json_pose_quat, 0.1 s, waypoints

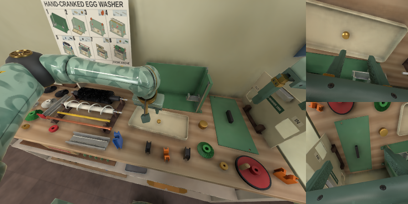R 469 -303 250, 17 0 -98, 1 100 0, 110. L 499 81 97, 31 -3 -95, 9 100 0, 46. Base. Head 11 45. Camera 200 15 455, 69 13 -71, 19 -98 0
{"right": {"position": [0.469, -0.303, 0.250], "rotation": [0.088, 0.004, 0.996, 0.000], "gripper": 0.110}, "left": {"position": [0.499, 0.081, 0.097], "rotation": [0.158, 0.043, 0.986, -0.008], "gripper": 0.046}, "base": [0.000, 0.000, 0.000], "head": [0.190, 0.784]}

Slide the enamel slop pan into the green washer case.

{"right": {"position": [0.469, -0.303, 0.251], "rotation": [0.086, 0.003, 0.996, 0.000]}, "left": {"position": [0.503, 0.048, 0.075], "rotation": [0.171, 0.047, 0.984, -0.009]}, "head": [0.186, 0.786]}
